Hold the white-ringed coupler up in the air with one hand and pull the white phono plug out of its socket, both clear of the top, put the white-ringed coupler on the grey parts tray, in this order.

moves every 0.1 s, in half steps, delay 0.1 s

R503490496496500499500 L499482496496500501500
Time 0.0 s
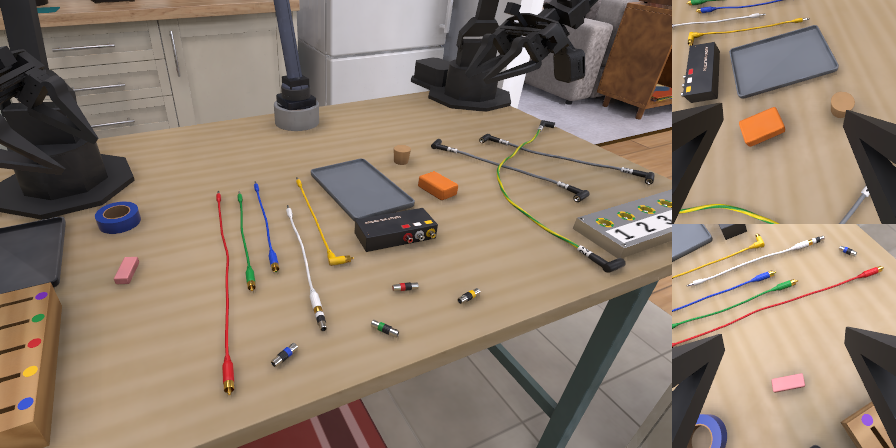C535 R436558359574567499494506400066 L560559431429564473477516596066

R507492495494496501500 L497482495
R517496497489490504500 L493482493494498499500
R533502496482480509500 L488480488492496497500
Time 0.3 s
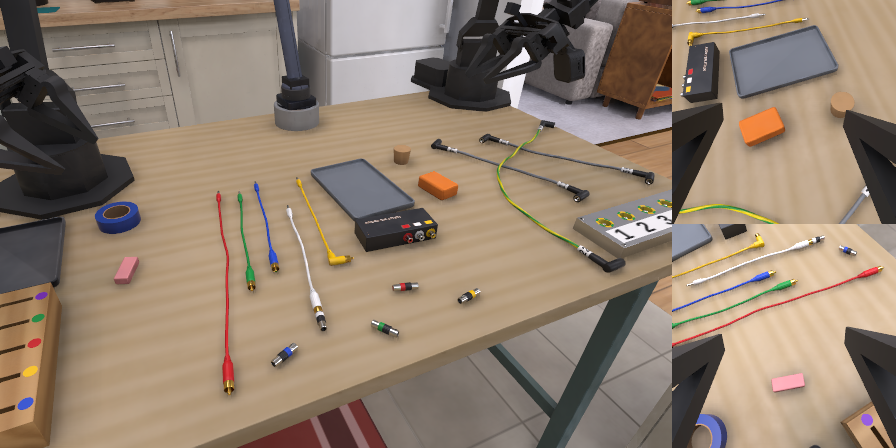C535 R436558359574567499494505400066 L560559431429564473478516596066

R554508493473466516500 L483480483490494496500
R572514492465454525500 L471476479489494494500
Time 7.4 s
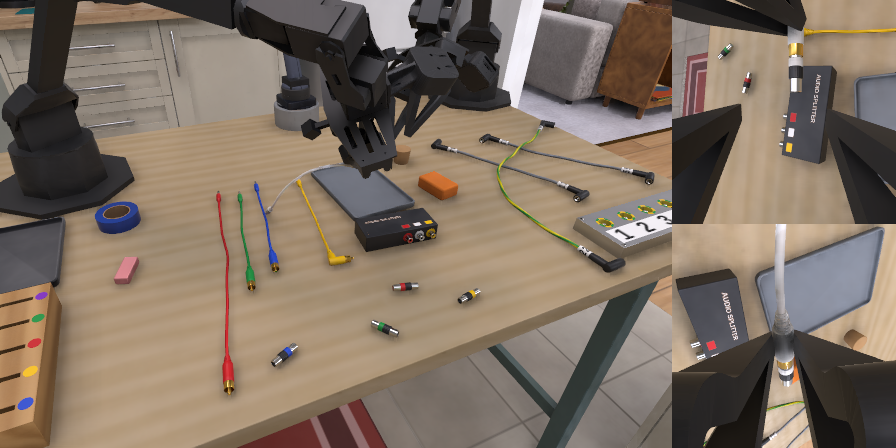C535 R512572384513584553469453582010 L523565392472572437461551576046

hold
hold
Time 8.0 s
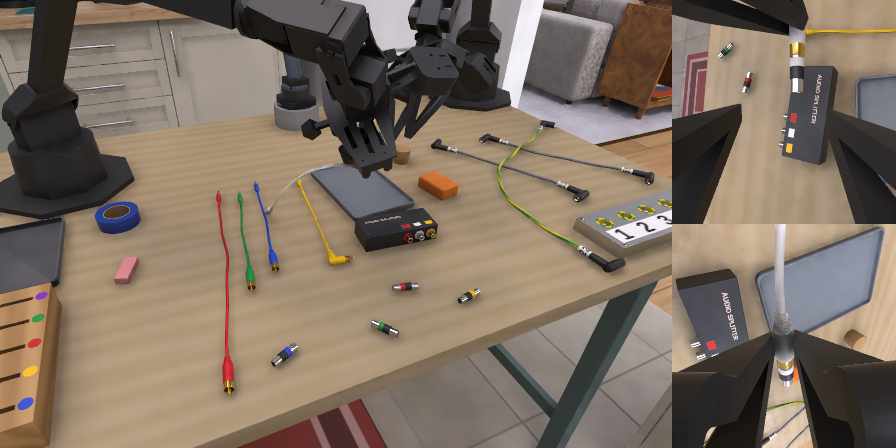C535 R512572384513584553469453582010 L523566392473572437459551576046

L459502477
L467496478
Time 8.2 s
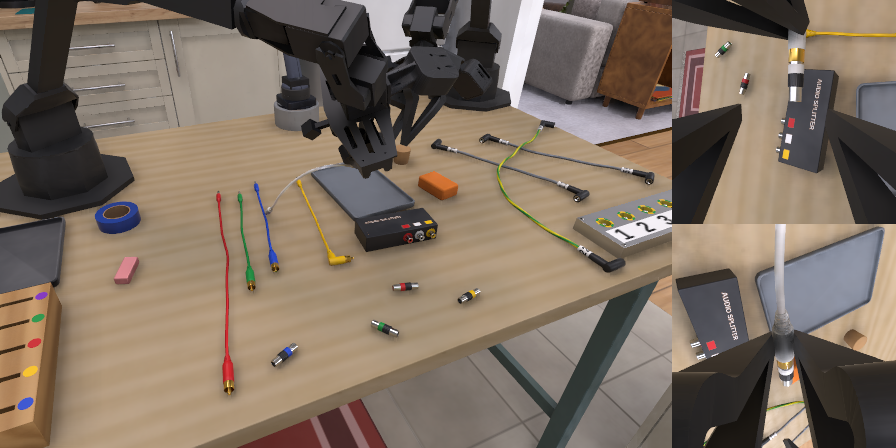C535 R512572384513584553469453582010 L521568391473573437457550576044

L479484482
L486476487493500505500
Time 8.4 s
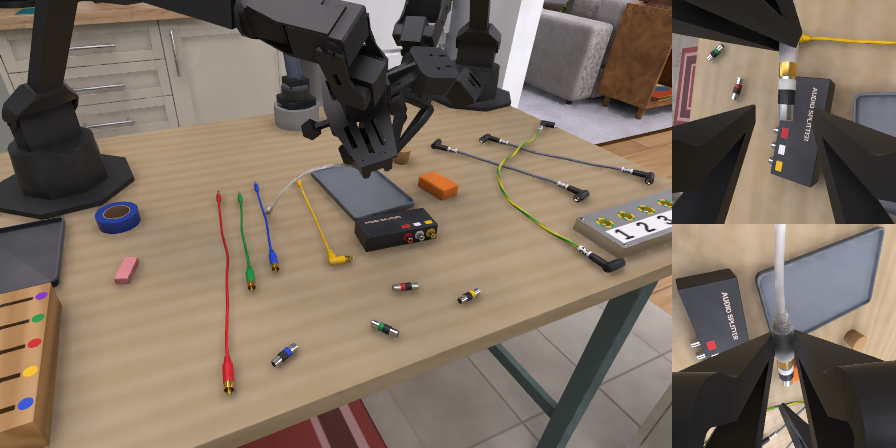C535 R512572384513584553469453582010 L518571389474574438456549576030

hold
hold
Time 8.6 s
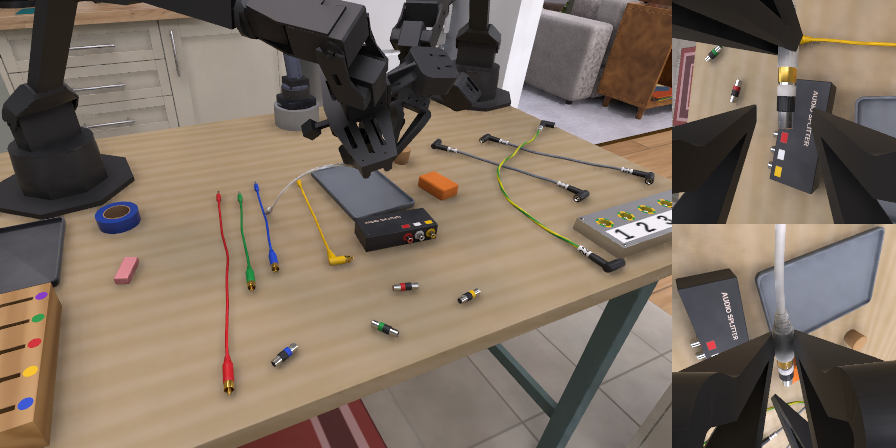C535 R512572384513584553469453582010 L518571388474574438456549576030

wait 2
L487472492493500503488
L486474489
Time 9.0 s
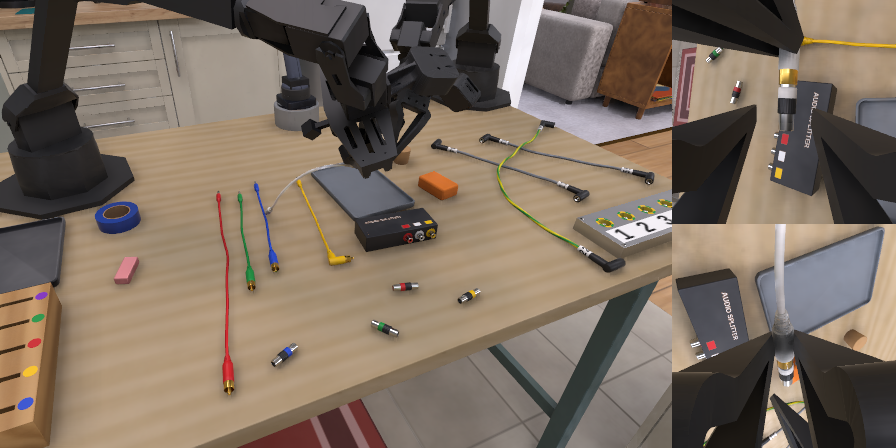C535 R512572384513584553469453582010 L518571388473573437456549576030

L484474489
L483472491
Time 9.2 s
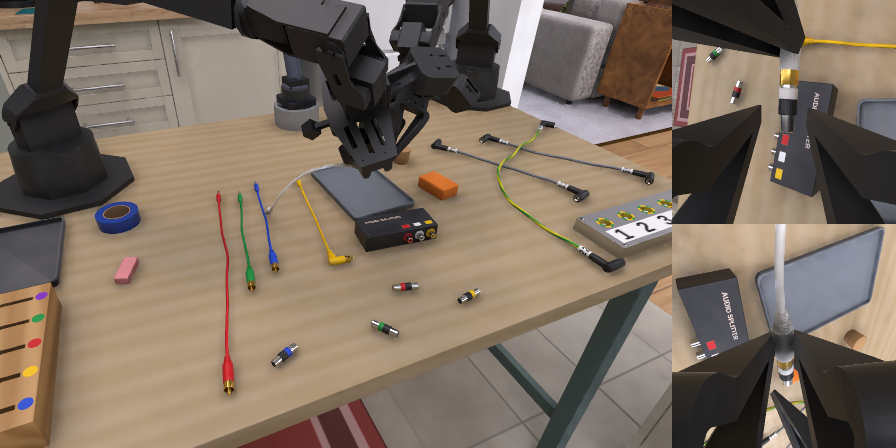C535 R512572384513584553469453582010 L518572388474573437456549575020

L483472493
hold
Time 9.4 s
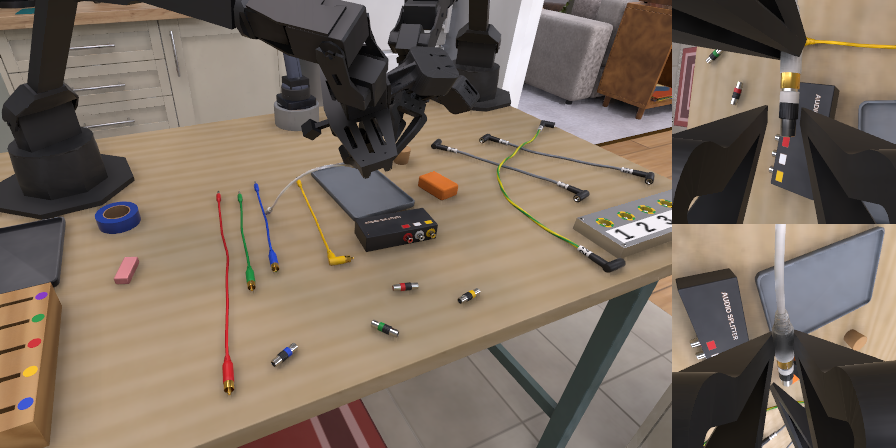C535 R512572384513584553469453582010 L517572387474573437456549575018

hold
L489468496495500505482
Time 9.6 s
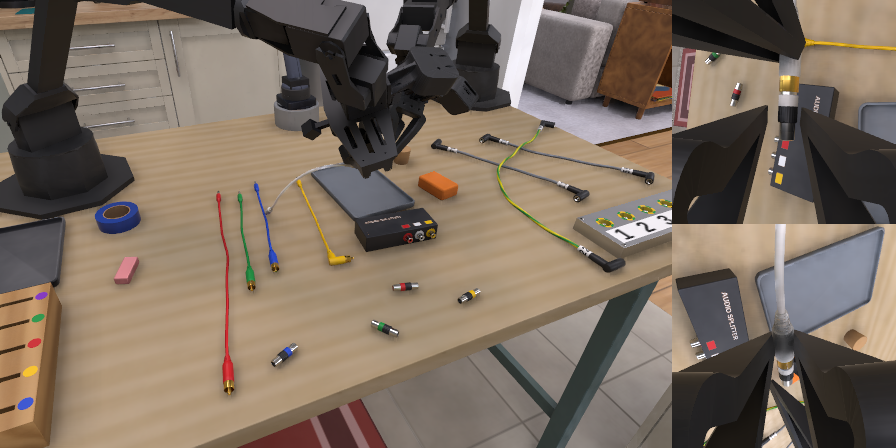C535 R512572384513584553469453582010 L517572387474573437456549575018

hold
hold
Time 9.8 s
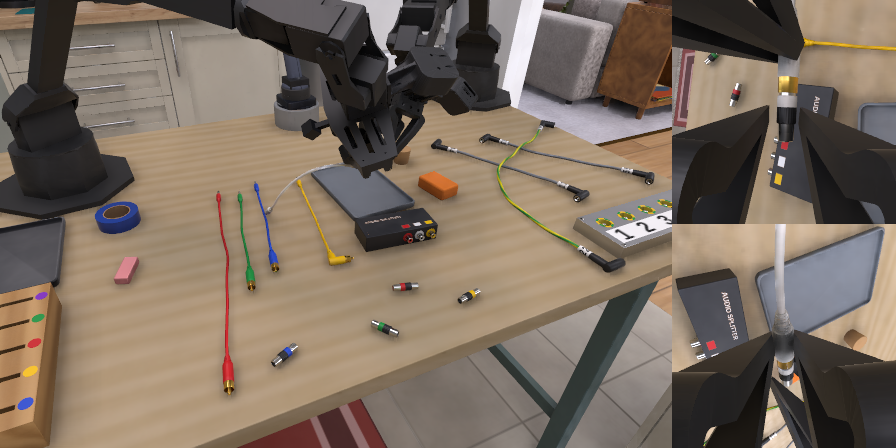C535 R512572384513584553469453582010 L517572387474573437456549575012

hold
hold
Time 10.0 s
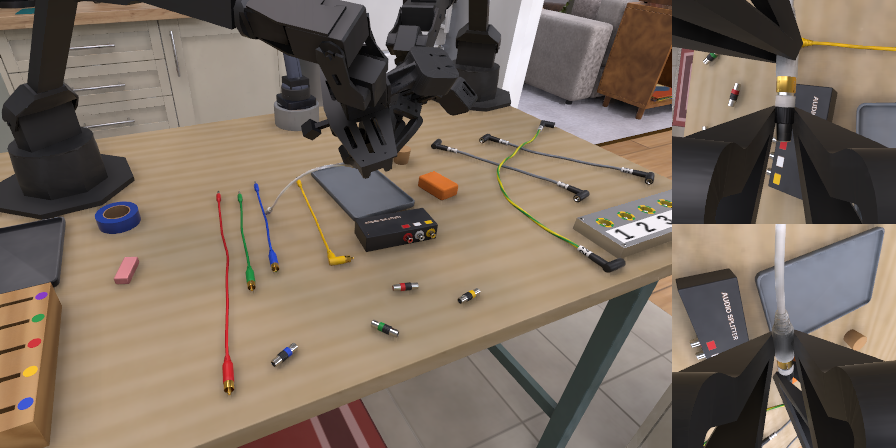C535 R512572384513584553469453582010 L517573387474574438456548576009

hold
R502480500 L495466493
R499480496 L501466494
R491478492 L507466493
R486478487 L515468492
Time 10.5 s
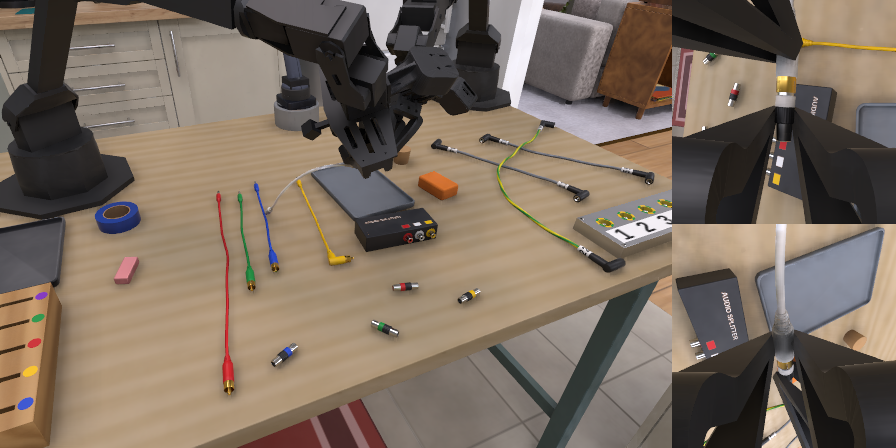C535 R512572384513584553468453582010 L517573387473574438456548576009

R479476482 L524466490
R472472473 L535462488491500503500
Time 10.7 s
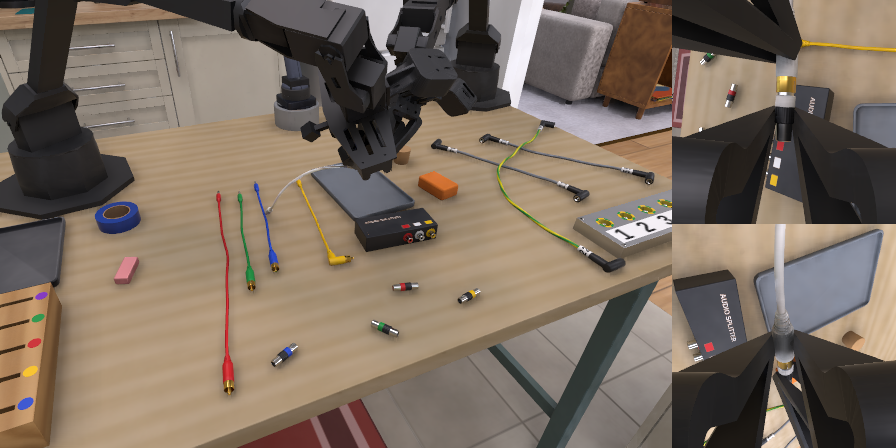C535 R512573385512583554468452582010 L516573388473574438456548576009

R467466466 L547458484
R464462459 L560456482
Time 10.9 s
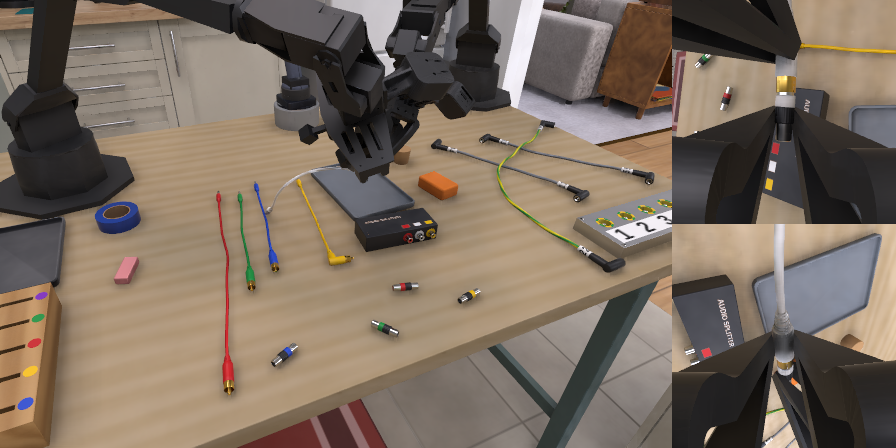C535 R511574385512583555467451581010 L515574388471573439457547577009

R460462451 L571456478
R457464442 L584460474
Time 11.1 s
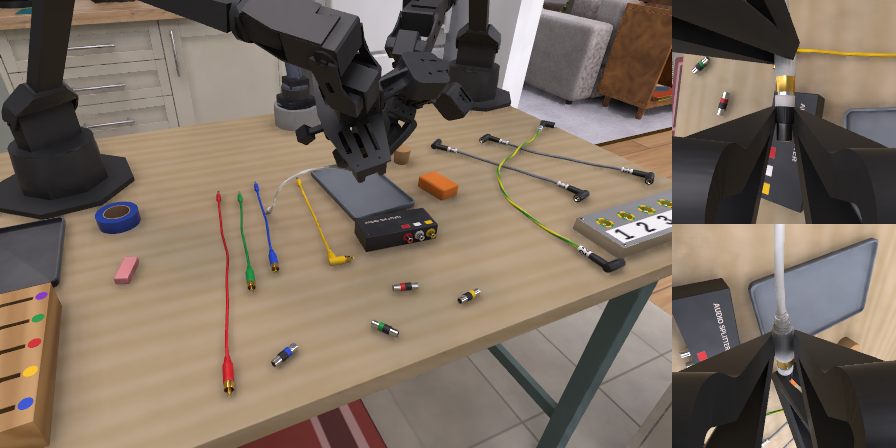C535 R510573386512583555466451580010 L515574389469573439458547577009

R452466435 L594464469
R450468427 L603466465
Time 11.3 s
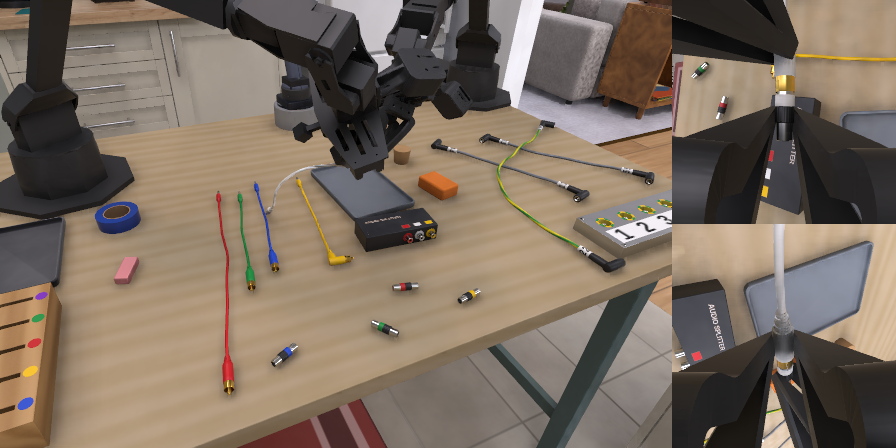C535 R509573386512582556464451580010 L514573390468572439459548578009

R448468422 L610468462
R449468418 L617468459
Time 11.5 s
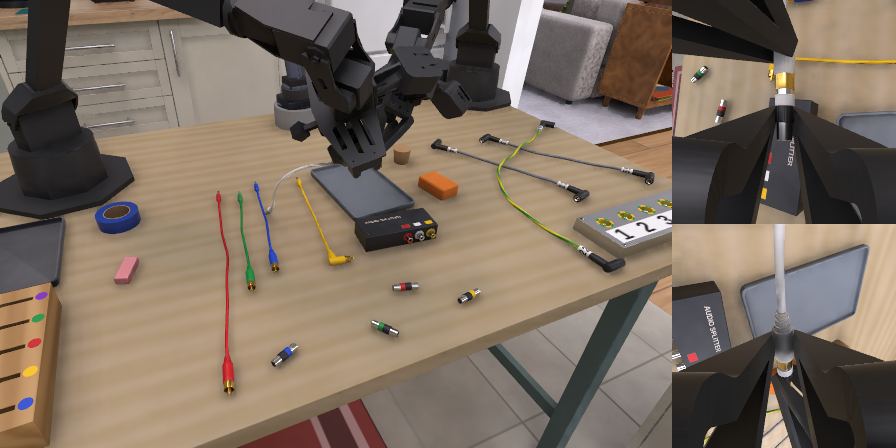C535 R508572387511582556463451579010 L514573390466572439460548578009

R451470417
hold
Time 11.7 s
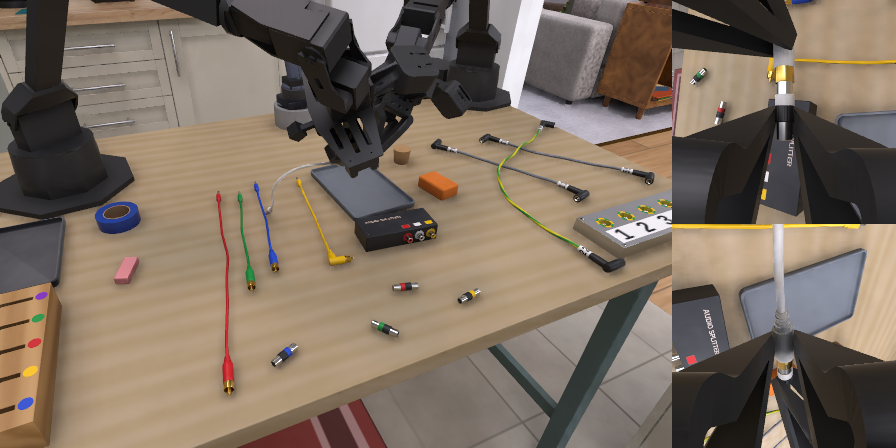C535 R506572386511582556463451579010 L515573390467572439460548578009

hold
hold
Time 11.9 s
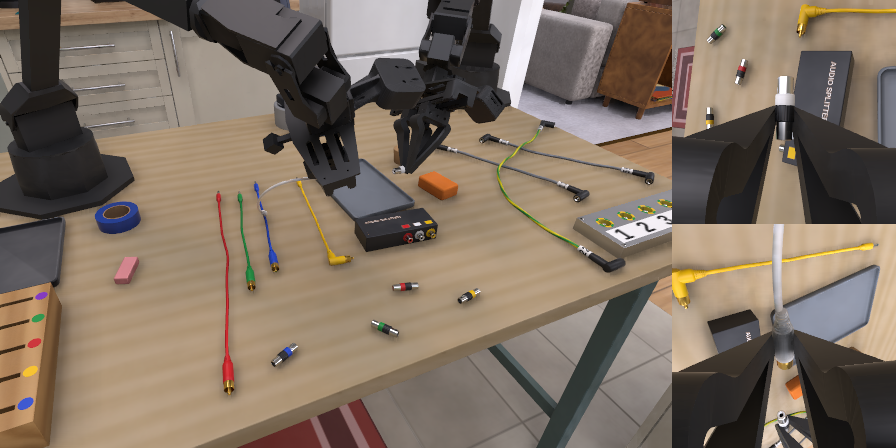C535 R501573376513583554470451582010 L529575385473574438455548576009

hold
hold
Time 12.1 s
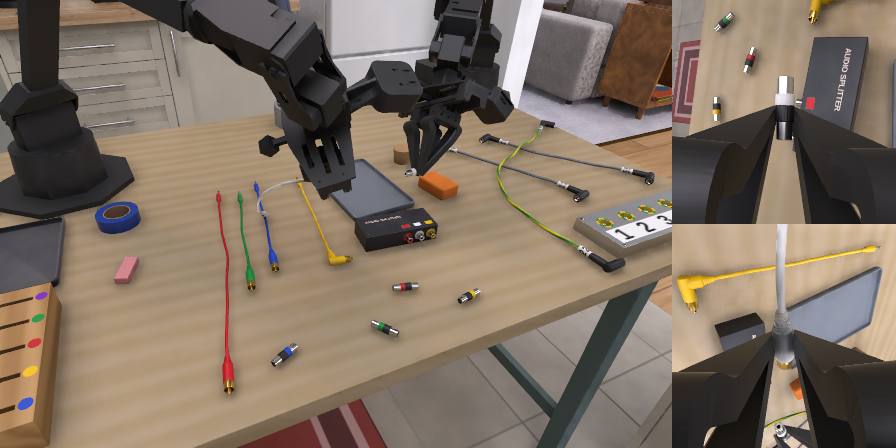C535 R501573376512583554469451582010 L529575385473574438455548576009

R500466498493504493500 L491452505493502503500
R499470492489514494500 L488452508496504501500
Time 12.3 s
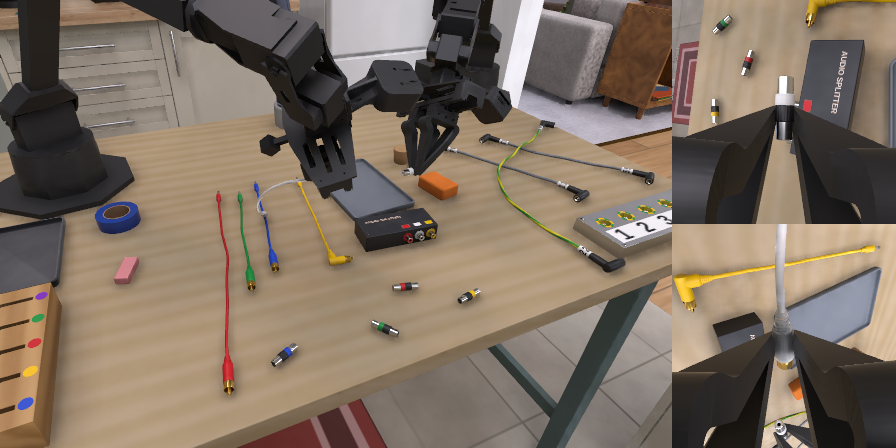C535 R501573376512583554469451582010 L529575385473574438455548576009

R500474478485530495500 L485454516500504502500
R498480465480548497500 L480452523502506502500
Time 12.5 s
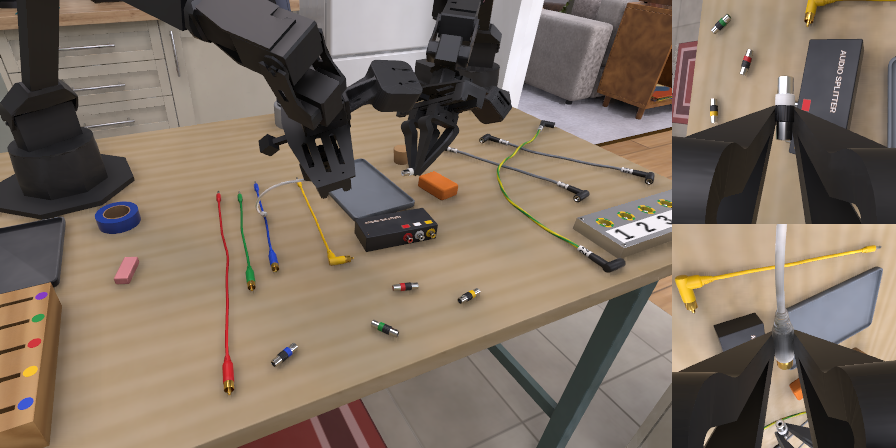C535 R501573376513584553471452583010 L529575386473574439456547576009

R497484449476564498500 L473448530504508503500
R493488434472578499500 L469446537508510503500
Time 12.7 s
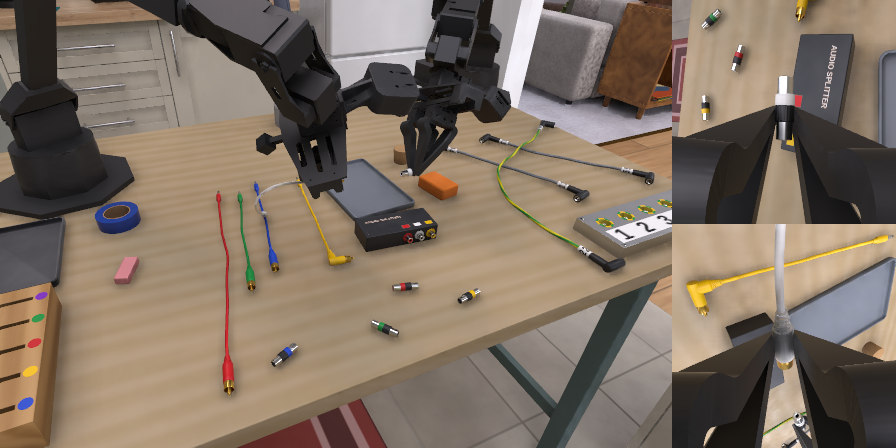C535 R501574374517586548480455587010 L529576387473576441457545578009

R492492426467586501500 L464448547512512502500
R491494423465590502500 L460450554516514503500
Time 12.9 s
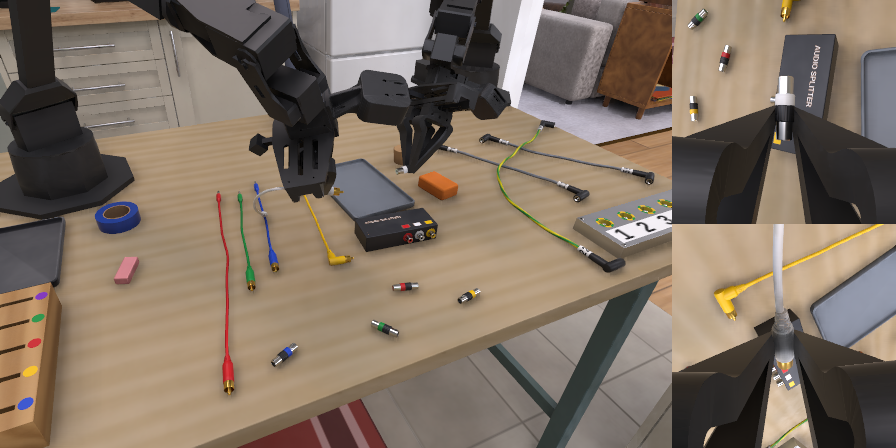C535 R501576370524589539499460592010 L527576390473579445458542581009

R490498425463592502500 L455452559518514503500
R492502428463590502500 L453454561520516503500
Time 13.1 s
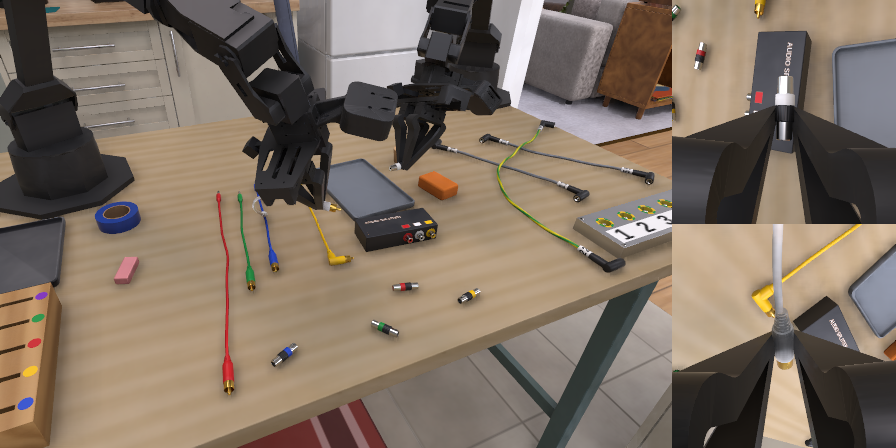C535 R500578364529592524524468592010 L525578394472583452461536585009

R495506434463588502500 L451460561522516504500
R496510440463586502500 L451470559522516502500
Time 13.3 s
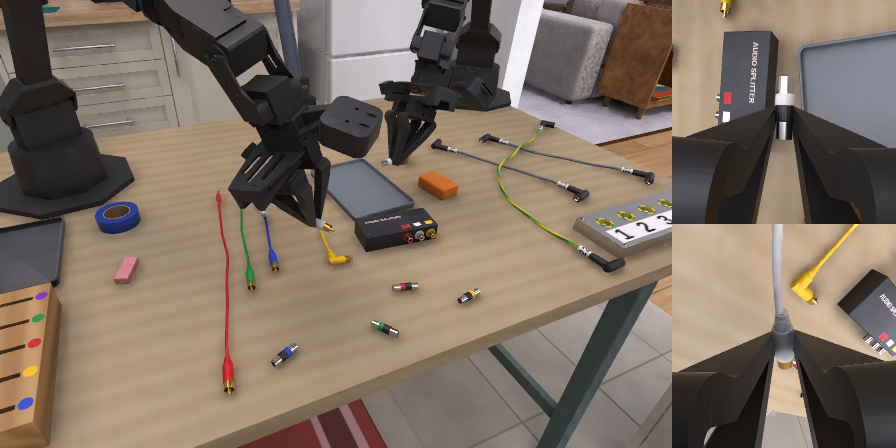C535 R498580358531595508549477584010 L523579400471587460464529589009

R497514447463586504500 L456484553522516502500
R498518453463582504500 L462504546522514502500
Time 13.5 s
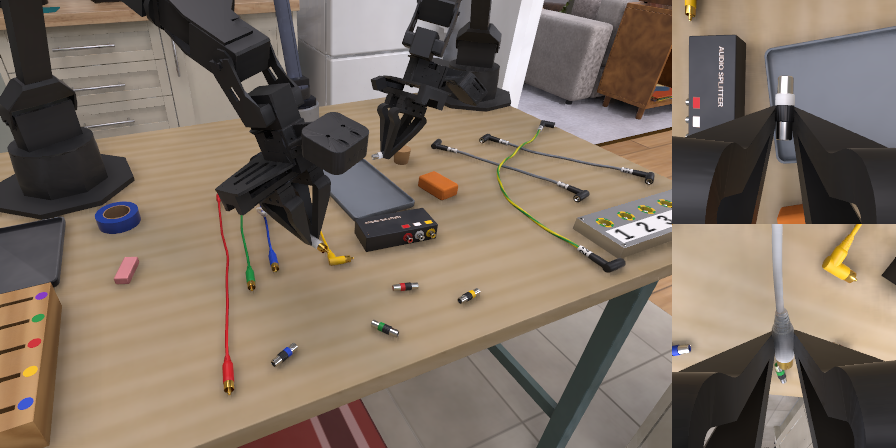C535 R497584353528596492570485570010 L520578405469590468468522592009

R498524463467570504500 L468518535522514502500
R498532473473558505500 L476522522518512501500
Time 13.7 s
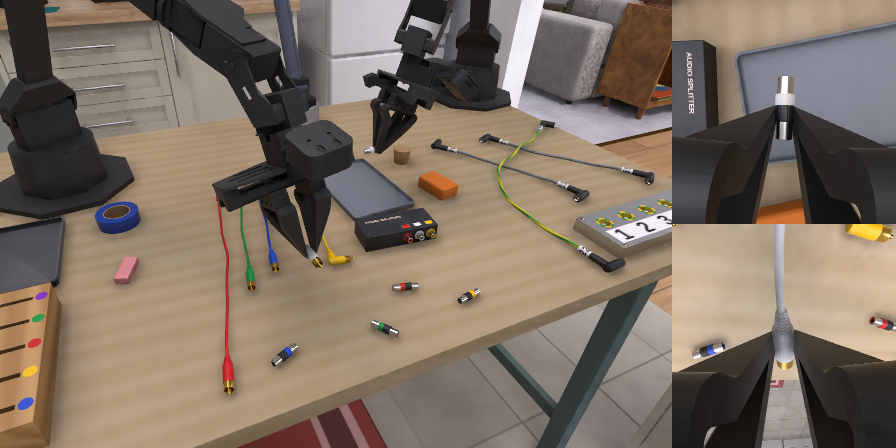C535 R496586348520594474589494546010 L517581410469592478472513595009

R499526482479542505500 L479516515514510502500
R500518486486530502500 L482510509510508502500
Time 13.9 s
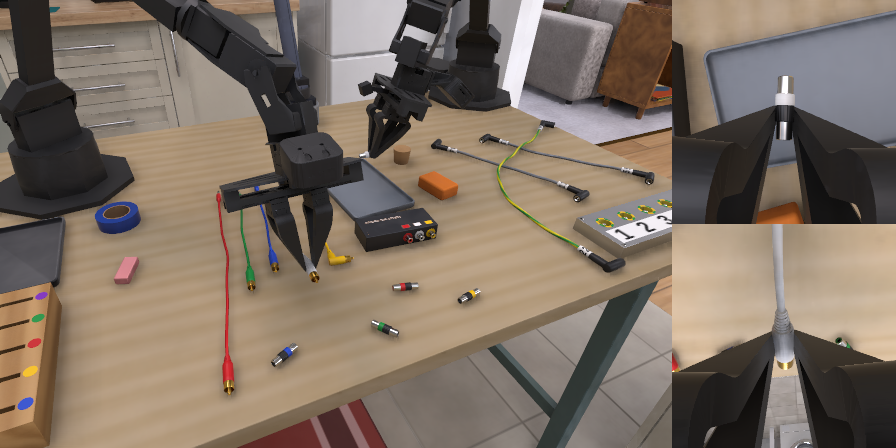C535 R496589347515593467594497534010 L516584412469594484474508596009

R504516487490516500500 L483500505508506503500
R508516487 L486494502
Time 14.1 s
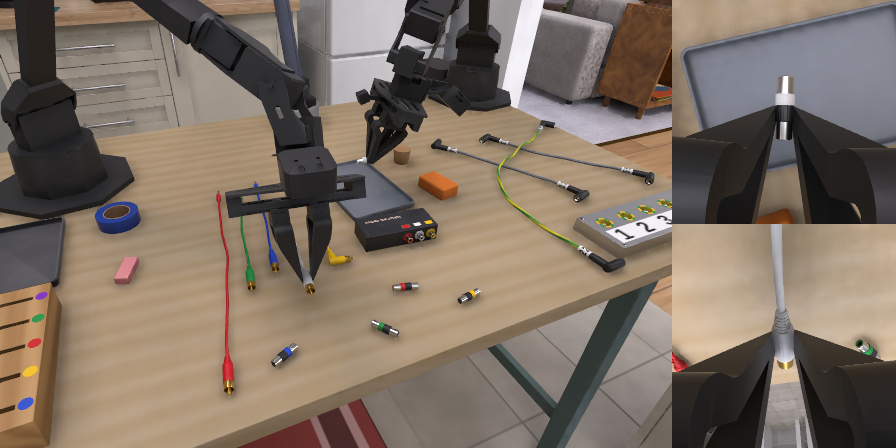C535 R495592346509592462597500524010 L515587413469594489476504597009

R510508490 L486486498499504504500
hold
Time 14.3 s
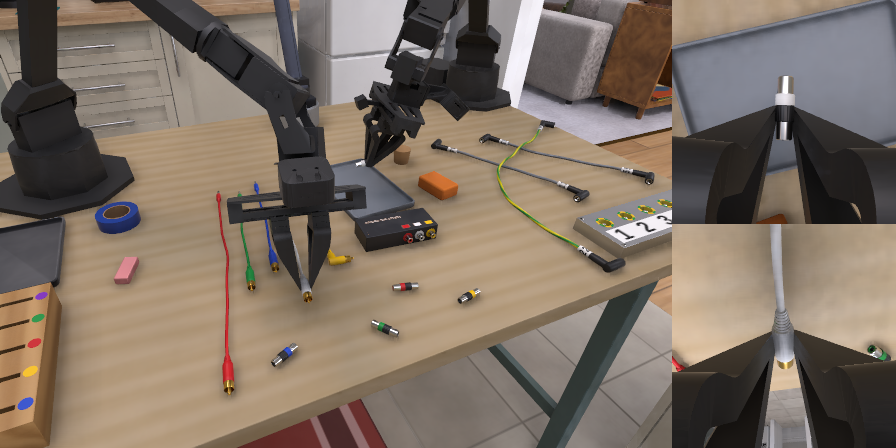C535 R495595345507591460598502521010 L515589414469595492477500597009

hold
hold
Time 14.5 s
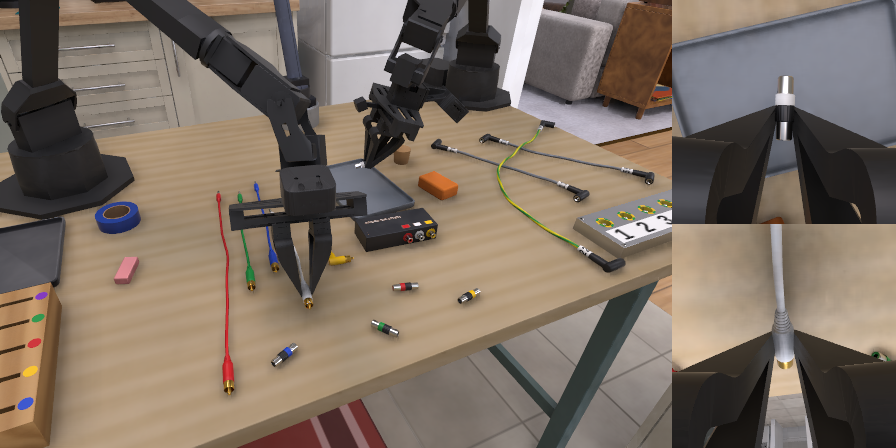C535 R495596345507591460598502521010 L515589414469595493477500597009

hold
hold
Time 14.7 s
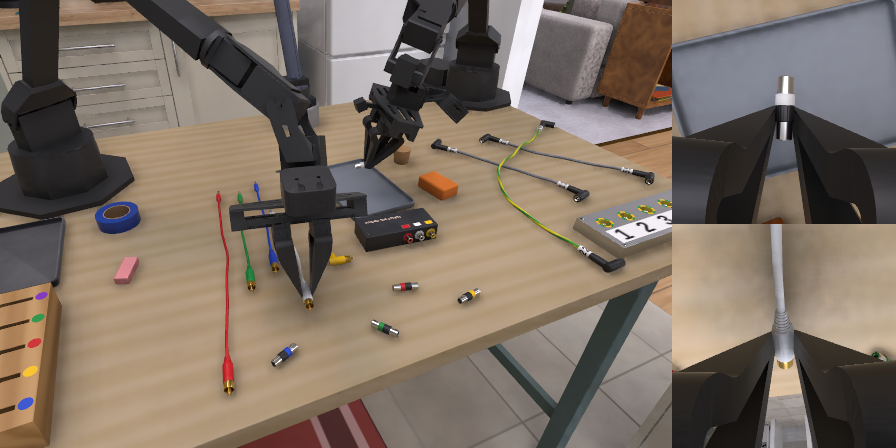C535 R495596345507591460598502521010 L515589414469595493478500597009

hold
hold
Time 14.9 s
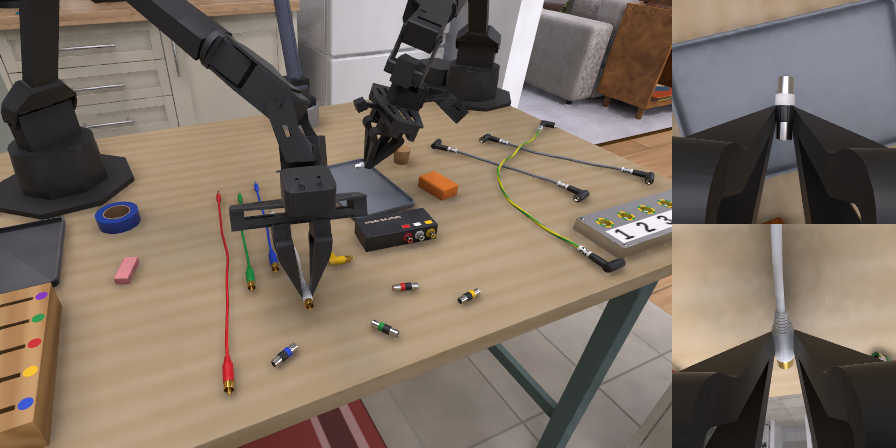C535 R495596345507591460598502521010 L515589414469595493478500597009

hold
hold
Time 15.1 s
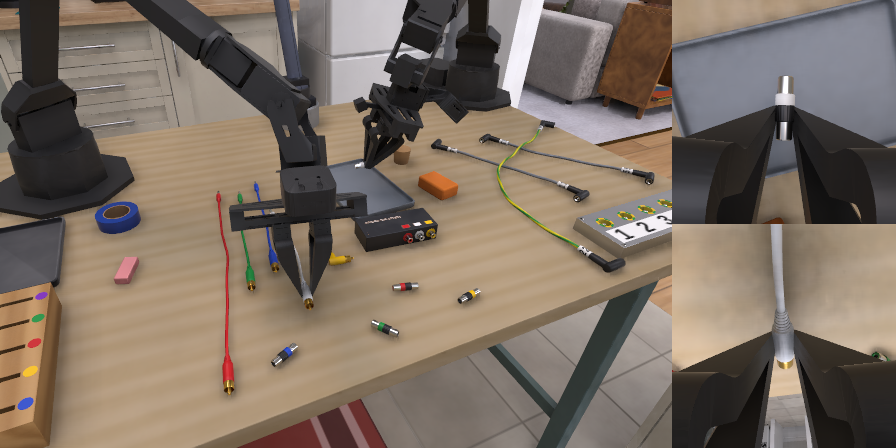C535 R495596345507591460598502521010 L515589414469595493478500597009

hold
hold
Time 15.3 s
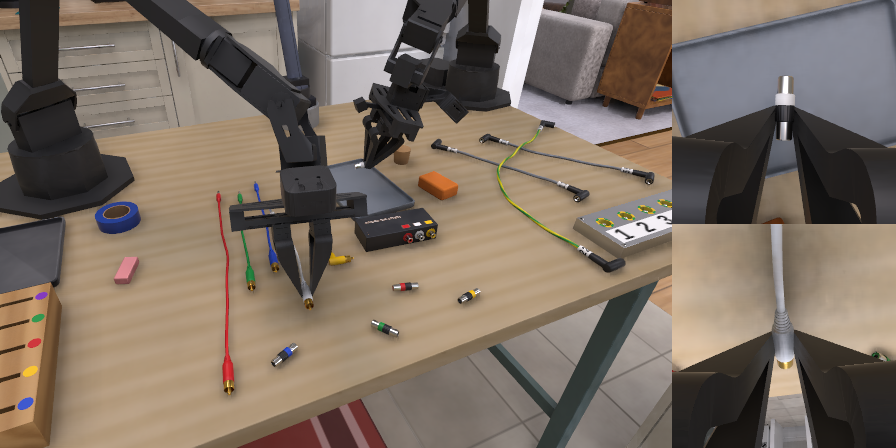C535 R495596345507591460598502521010 L515589414469595493478500597009

R508494499 L493494495495502503500
R510504504 L494512497
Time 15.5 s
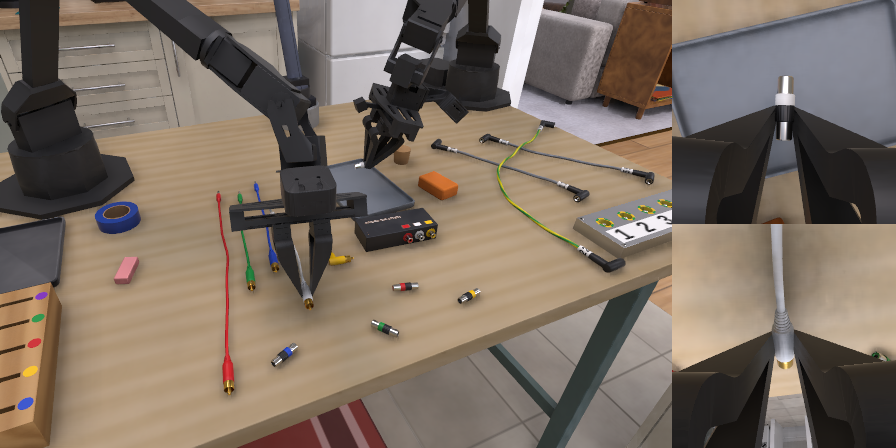C535 R495596345507591460598502521010 L515589414469595493478500597009

R511510506 L498532498
R511512508498498498500 L500544498498500500500
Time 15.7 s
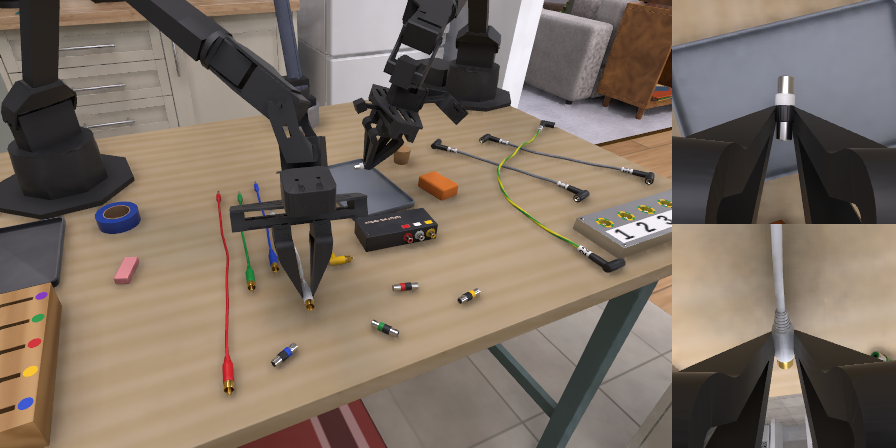C535 R495597345508591460598501521010 L515591414468594492478500598009

R511508506498496498500 L501538496
R511504504 L501526496
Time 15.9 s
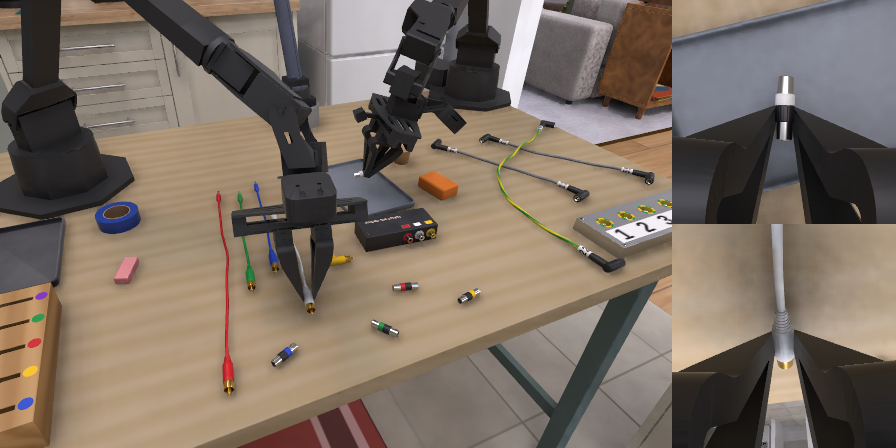C535 R495599345508591460598501521010 L515594414468595492478500598009

R510500502 L499510496
hold
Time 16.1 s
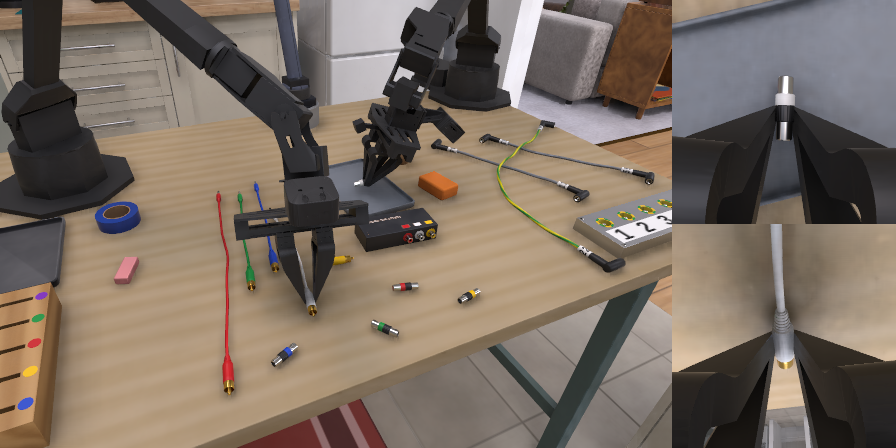C535 R496600346508591460598501522010 L515598414469595493478500597009

hold
hold
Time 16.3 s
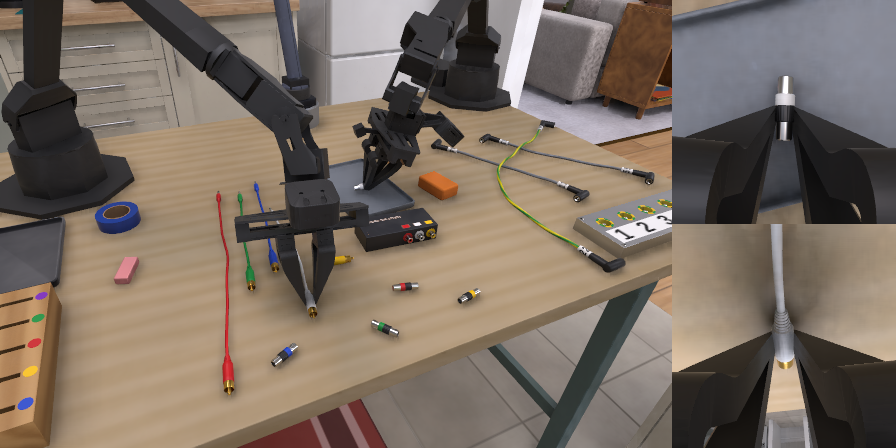C535 R496600346508591460598501522010 L515599414469595493478500597009

R508482501499500496510 L496480497498500502510
R508474501 L498472498
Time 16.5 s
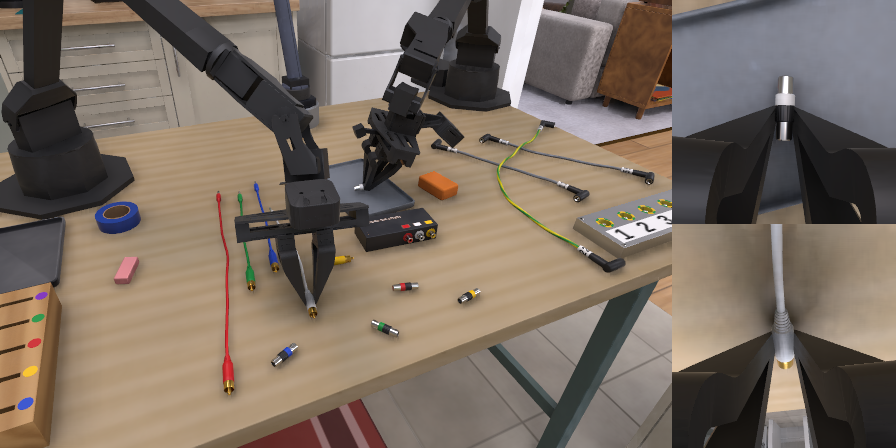C535 R496600346508591460598501522010 L515599414469595493478500597009

L497470495
R508470499 L497468493
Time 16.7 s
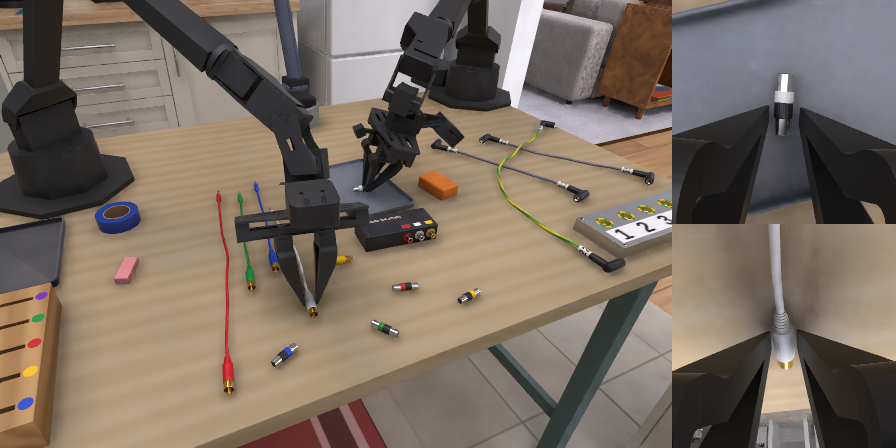C535 R496601346508591460598501522018 L515599414469595493478500597019

R511460498497498495500 L495458491
R511446498 L494442489
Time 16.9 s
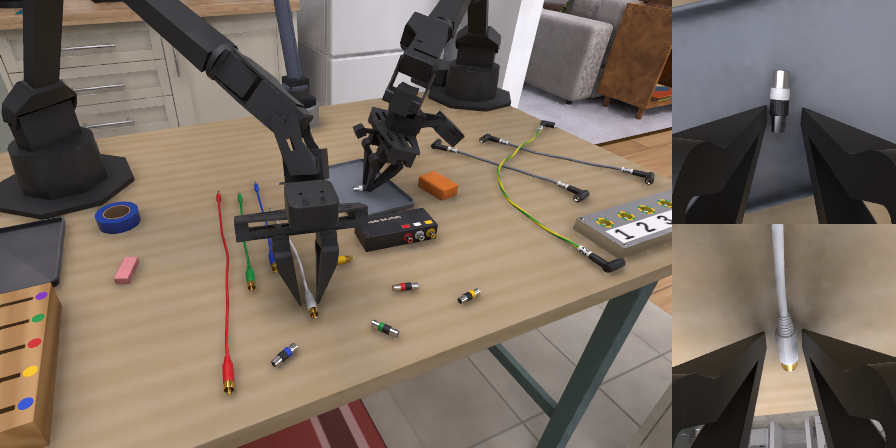C535 R495601346507592460598502521020 L515599415470595494478499598019

R510418500 L493414491
R510384500495498491540 L495384495491500505540
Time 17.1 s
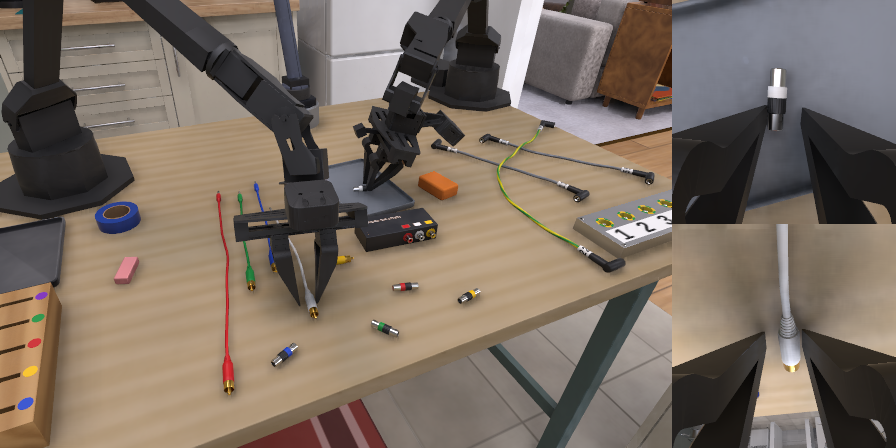C535 R495601346506592461598503522020 L516599415470595495478498598019

R501356508493498491540 L503354507489500506540
R487344518493498491540 L511334520489500506540
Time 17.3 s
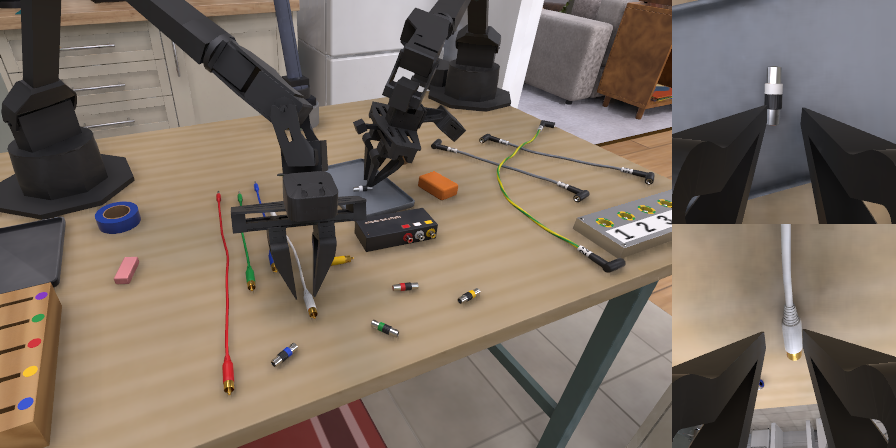C535 R494595347505592461598504522029 L516595416471596497478497597027

R473352530495498491532 L521340534489500506535
R463370536 L530366548
